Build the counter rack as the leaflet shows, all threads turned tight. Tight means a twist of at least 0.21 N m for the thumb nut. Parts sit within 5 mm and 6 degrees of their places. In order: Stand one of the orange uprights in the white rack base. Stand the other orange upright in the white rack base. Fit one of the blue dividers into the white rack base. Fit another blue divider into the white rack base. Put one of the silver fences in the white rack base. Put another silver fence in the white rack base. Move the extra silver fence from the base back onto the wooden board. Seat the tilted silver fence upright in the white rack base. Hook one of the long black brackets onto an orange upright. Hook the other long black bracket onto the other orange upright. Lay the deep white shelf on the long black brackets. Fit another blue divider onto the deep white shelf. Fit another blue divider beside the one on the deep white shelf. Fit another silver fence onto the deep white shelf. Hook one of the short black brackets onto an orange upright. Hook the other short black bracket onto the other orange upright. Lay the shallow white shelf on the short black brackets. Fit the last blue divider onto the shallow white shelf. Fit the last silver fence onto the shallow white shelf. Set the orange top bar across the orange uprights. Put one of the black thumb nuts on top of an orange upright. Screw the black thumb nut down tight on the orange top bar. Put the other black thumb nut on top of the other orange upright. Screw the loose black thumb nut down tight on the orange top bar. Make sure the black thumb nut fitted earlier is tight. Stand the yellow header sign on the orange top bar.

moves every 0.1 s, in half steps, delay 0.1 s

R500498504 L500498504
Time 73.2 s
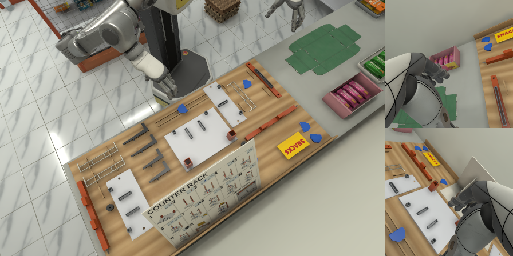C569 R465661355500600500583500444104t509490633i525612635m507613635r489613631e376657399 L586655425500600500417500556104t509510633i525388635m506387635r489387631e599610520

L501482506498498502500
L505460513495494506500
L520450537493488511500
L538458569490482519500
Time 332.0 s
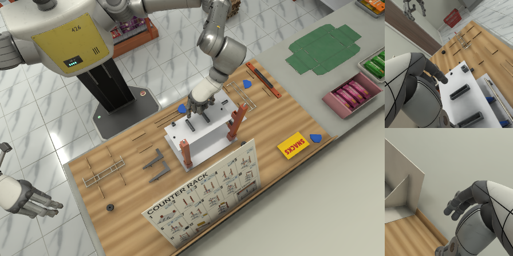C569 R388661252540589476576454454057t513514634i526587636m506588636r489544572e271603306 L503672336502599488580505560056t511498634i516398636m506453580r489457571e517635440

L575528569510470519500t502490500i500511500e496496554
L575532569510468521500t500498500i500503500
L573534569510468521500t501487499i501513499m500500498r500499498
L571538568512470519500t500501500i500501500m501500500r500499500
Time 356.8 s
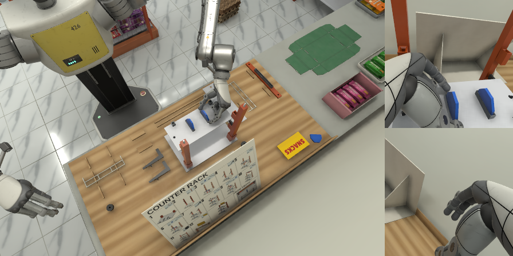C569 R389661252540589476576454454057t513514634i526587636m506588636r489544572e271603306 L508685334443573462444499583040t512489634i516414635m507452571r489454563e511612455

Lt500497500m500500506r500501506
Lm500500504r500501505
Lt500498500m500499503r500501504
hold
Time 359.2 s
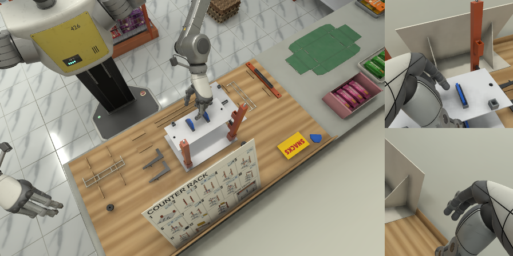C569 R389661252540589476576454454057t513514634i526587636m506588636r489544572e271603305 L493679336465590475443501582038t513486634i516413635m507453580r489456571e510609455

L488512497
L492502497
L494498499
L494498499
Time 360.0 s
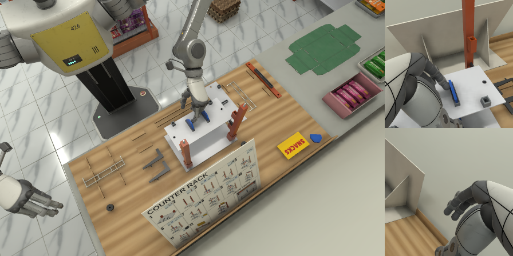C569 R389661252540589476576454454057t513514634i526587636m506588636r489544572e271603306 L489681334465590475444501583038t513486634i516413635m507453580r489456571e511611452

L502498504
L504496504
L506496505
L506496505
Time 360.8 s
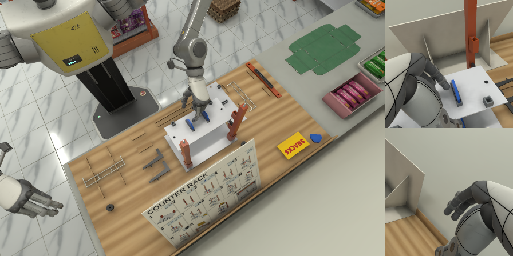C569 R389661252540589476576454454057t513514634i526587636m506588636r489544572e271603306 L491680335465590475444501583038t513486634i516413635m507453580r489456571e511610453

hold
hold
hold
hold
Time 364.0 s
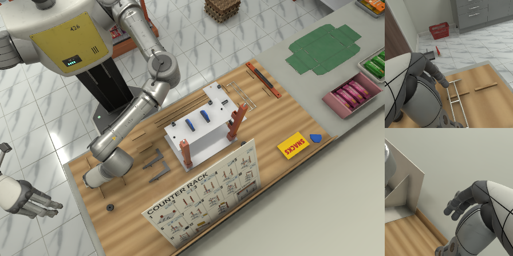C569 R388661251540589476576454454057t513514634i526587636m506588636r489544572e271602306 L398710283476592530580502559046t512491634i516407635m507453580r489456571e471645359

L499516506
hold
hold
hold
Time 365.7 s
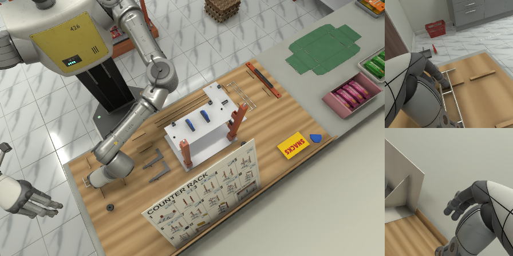C569 R388661251540589476576454454057t513514634i526587636m506588636r489544572e271602306 L397721285478593530581501558046t512491634i516407635m507453580r489456571e468652358

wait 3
L500500504
hold
hold
L502500502t500501500i501502500
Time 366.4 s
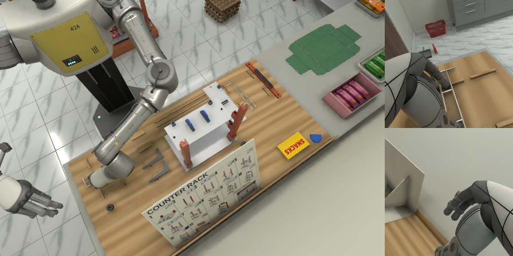C569 R388661252540589476576454454057t513514634i526587636m506588636r489544572e271602306 L397722285478593530581501558046t512491634i516407635m507453580r489456571e468653358

Lt500497500i500505500
hold
Li500505500
Lt500498500i500505500
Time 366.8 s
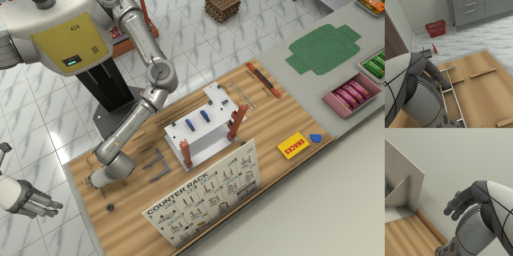C569 R388661251540589476576454454057t513514634i526587636m506588636r489544572e271602306 L397722285477593530581501558042t512490634i516410635m507453580r489456571e468653358

Lt499502500i500501500
Lt500497500i501505500m500500499
Lt500492500i501508500m500500496r500500497
Lt501488499i501510499
Lt500489499m500500497r500500497
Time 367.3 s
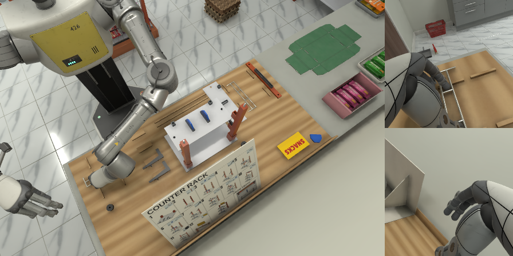C569 R388661252540589476576454454057t513514634i526587636m506588636r489544572e271602306 L397722285478593530581501558041t512490634i517414635m507452579r489456570e468653358

L500498504t500491499i500508499m500500497r500500497
L500498504t500495500i500505500m500500497r500500497
Lt500494500i500506500m500500497r500500497
Lt500494500m500500498r500499498
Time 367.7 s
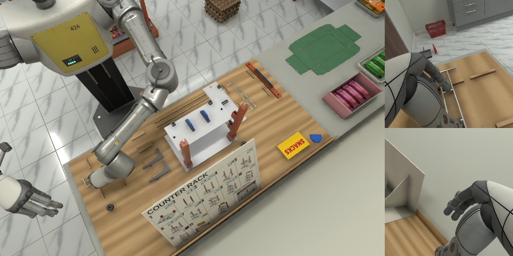C569 R389661252540589476576454454057t513514634i526587636m506588636r489544572e271602306 L397722285477593530581501558034t513485634i517418635m507452574r489456566e468653358

hold
Lt500493499i500507499
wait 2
Lt500493499
Lt500493500i501509499m500500499r500500499
Lt500492500i501510499m500500498r500499498
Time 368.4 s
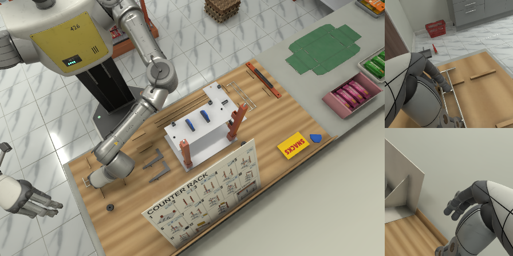C569 R388661252540589476576454454057t513514634i526587636m506588636r489544572e271602306 L397721285478593530581501558032t513483634i516419635m507452572r489455564e468653358

L502502504t500493500i501510499m500499497
L502502504t500493499i501510498r500499498
Lt500493499m500499498r500499498
Lt500493499
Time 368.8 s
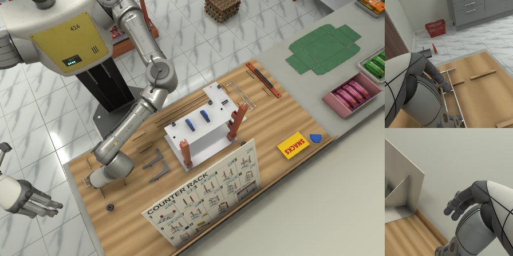C569 R388661252540589476576454454057t513514634i526587636m506588636r489544572e271602306 L397721285478593530581501558029t514480634i516419635m507451569r489454562e468652358

Lt500493499
Lt500493499m500500499
Lt500493499
Lt500493499
Lt500493499
L502500504t500493499
L502488504t500493499
L502474504t500493499
L507460507494500497500t500493499
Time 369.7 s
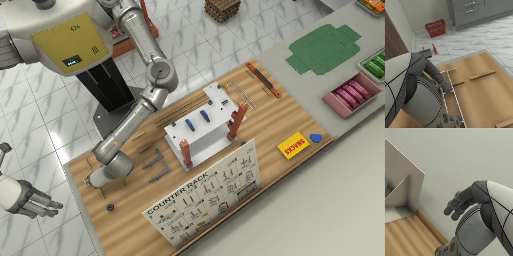C569 R388661251540589476576454454057t513514634i526587636m506588636r489544572e271602306 L397721285478593530581501558030t513481634i517420635m507451568r489453560e468652358

L517452514487500492500t500492499e529452513
L528444523481500490500t500492499
L539438533479500488500t500492499
L548434540476500485500t500492499
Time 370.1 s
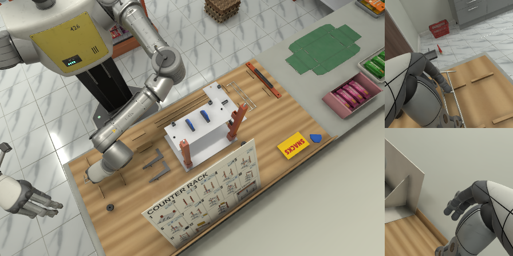C569 R388661251540589476576454454057t513514634i526587636m506588636r489544572e271602306 L401710287483597520581502558030t513482634i517420635m507451568r489453560e475642361

L556432543472500483500t500492499
L563432545470500480500t500492499e553408564
L567432550470500478500t500492499
L567434552470500478500t500492499
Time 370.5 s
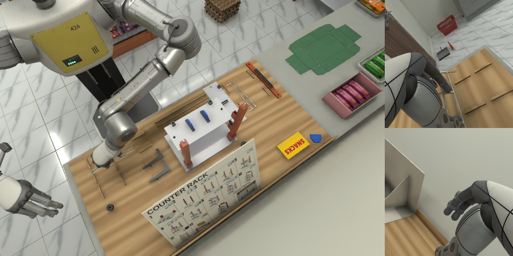C569 R389661252540589476576454454057t513514634i526587636m506588636r489544572e271602306 L412698294495600502581503558030t513482634i517420635m507451568r489453560e488624374

L567436552470500480500t500492499
L571440552470502480500t500492499
L573442553470502480500t500492499
L574448553470500480500t500492499
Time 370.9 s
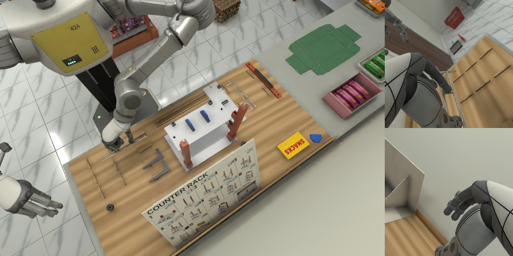C569 R389661252540589476576454454057t513514634i526587636m506588636r489544572e271602306 L430683305511596476582504557030t513482634i517420635m507451568r489453560e499611392

L576452555468500480500t500492499
L578460555470500478500t500492499
L580464555470500478500t500492499
L582470558470500480500t500492499
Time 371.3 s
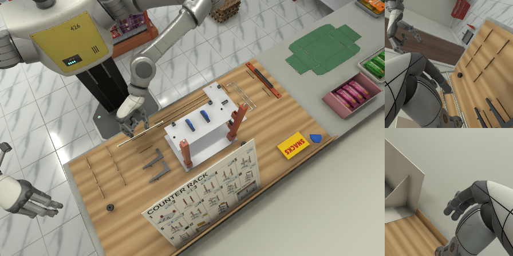C569 R389661252540589476576454454057t513514634i526587636m506588636r489544572e271603306 L446672315525586455583505556030t513482634i517420635m507451568r489453560e509612415

L584478558470500480500t500492499
L586486558468500478500t500492499
L588492558468500480500t500492499
L588498558468500480500t500492499
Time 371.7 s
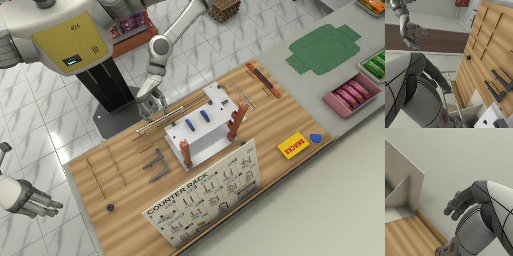C569 R389661252540589476576454454057t513514634i526587636m506588636r489544572e271603305 L465667326536568437584506555030t513482634i517420635m507451568r489453560e514619441

L586502556470500480500t500492499
L575508549474500483500t500492499
L564510541478500485500t500492499e485534575
L554516534480500486500t500492499e487540557
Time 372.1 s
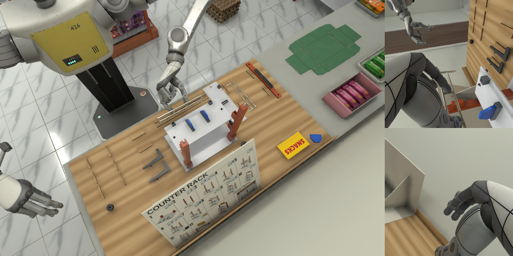C569 R389661252540589476576454454057t513514634i526587636m506588636r489544572e271603305 L482667337544549424584506553030t513482634i517421635m507451568r489453560e513627465

L543528527483500488500t500492499
L534538522487500490500t500492499
L520536514491500495500t500492499
L509530507t500492499
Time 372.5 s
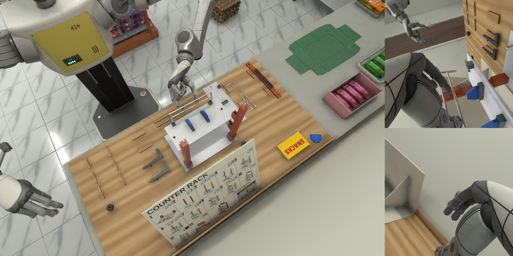C569 R389661252540589476576454454057t513514634i526587636m506588636r489544572e271603305 L491673342547536420585505552030t513482634i517421635m507451568r489453560e510638476

L500516502t500492499
L498504500t500492499
Lt500492499
Lt500492499
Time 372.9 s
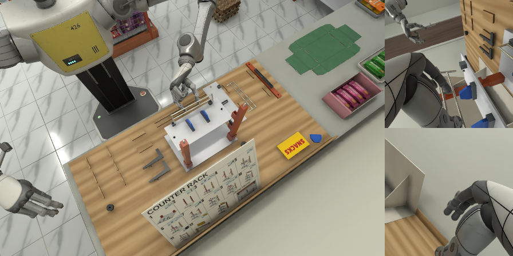C569 R389661252540589476576454454057t513514634i526587636m506588636r489544572e271603305 L492676342547535419585506552030t513482634i517421635m507451568r489453560e510645478

Lt500492499
Lt500492499
Lt500492499
L496500502t500492499
Lt500492499
Lt500492499
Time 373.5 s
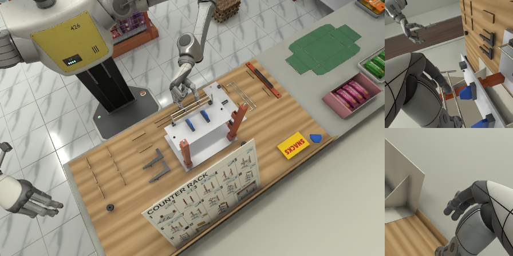C569 R389661252540589476576454454057t513514634i526587636m506588636r489544572e271603305 L491676342547535419585506552030t513482634i517421635m507451568r489453560e510645478

Lt500492499
Lt500492499
L500496502504500502500t500492499
L498496502511500507500t500492499
L498494500519500510500t500492499
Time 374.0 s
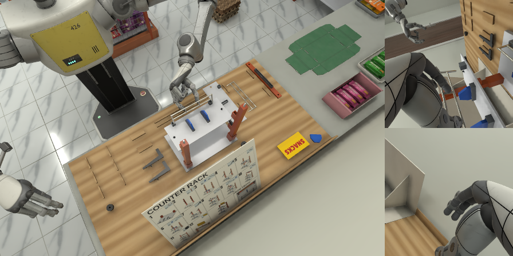C569 R389661252540589476576454454057t513514634i526587636m506588636r489544572e271603305 L491676342547538420585506552030t513482634i517421635m507451568r489453560e510644477

L498492500523498513500t500492499
L500492502522498515500t500492499
L500492502523498513500t500492499
L500494502517500510500t500492499
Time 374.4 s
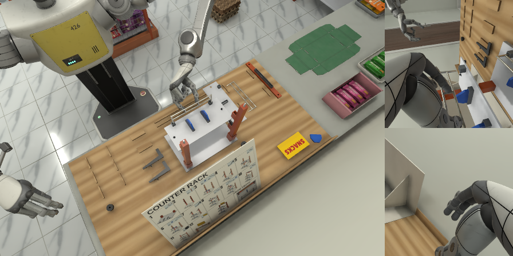C569 R389661252540589476576454454057t513514634i526587636m506588636r489544572e271603305 L491676342544552427584506554030t513482634i517421635m507451568r489453560e511628473

Lt500492499
Lt500492499
L500498504t500492499
Lt500492499
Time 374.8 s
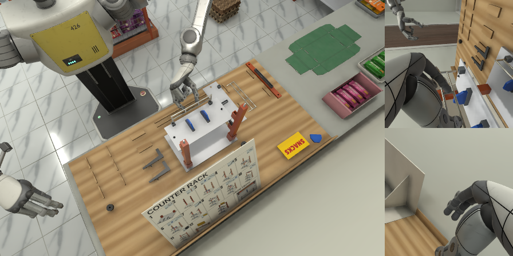C569 R389661252540589476576454454057t513514634i526587636m506588636r489544572e271603305 L491676342541559431584505554030t513482634i517421635m507451568r489453560e510621470

L498498502t500492499
L496500500500498500500t500492499
L496502500t500492499
Lt500492499
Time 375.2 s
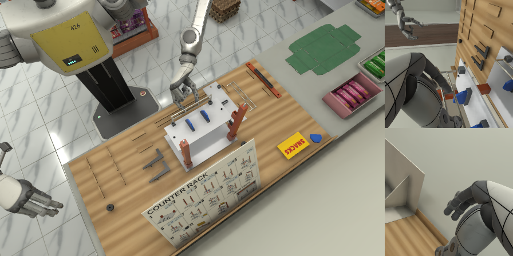C569 R389661252540589476576454454057t513514634i526587636m506588636r489544572e271603305 L491676342542560431583505555030t513482634i517421635m507451568r489453560e510621470

L498502502t500492499
L498504502t500492499
L500508500502500502500t500492499
L500508500506500505500t500492499
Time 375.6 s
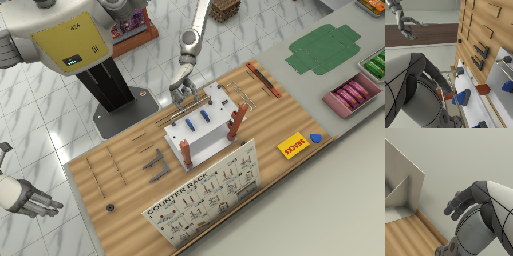C569 R389661252540589476576454454057t513514634i526587636m506588636r489544572e271603305 L491677342541560431583505555030t513482634i517421635m507451568r489453560e510622470

L500506500507500505500t500492499
L500506500509500505500t500492499
L500508500507500505500t500492499
L500508500t500492499
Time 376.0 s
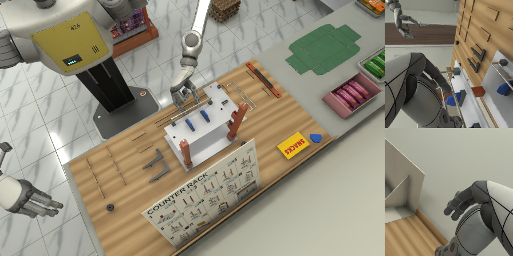C569 R389661252540589476576454454057t513514634i526587636m506588636r489544572e271603305 L491679341539565435583506555030t513482634i517421635m507451568r489453560e510619468

L500508502t500492499
L498502504t500492499
Lt500492499
Lt500492499
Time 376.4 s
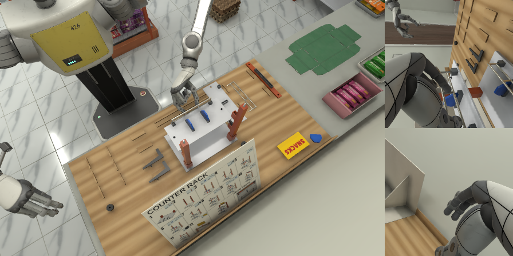C569 R389661252540589476576454454057t513514634i526587636m506588636r489544572e271603305 L491681341539566435583506555030t513482634i517421635m507451568r489453560e511619467

Lt500492499
Lt500492499
Lt500492499
Lt500493499i501507499m500500501
Lt499500500i500499500m500501505r500502504
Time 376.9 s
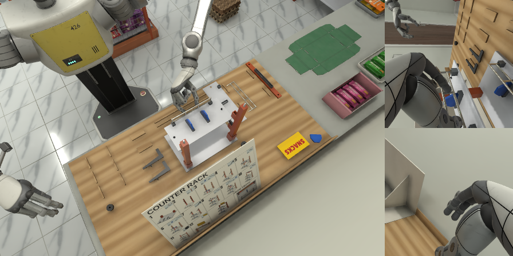C569 R389661252540589476576454454057t513514634i526587636m506588636r489544572e271603305 L491681341539566435583506555030t513482634i517421635m507451568r489453560e511619467

Lt498508500i499488500m500502508r500501507
Lt498512500i499484500m500501507r500502509
Lm499500507r500502507
L500500502i500494500m499500505
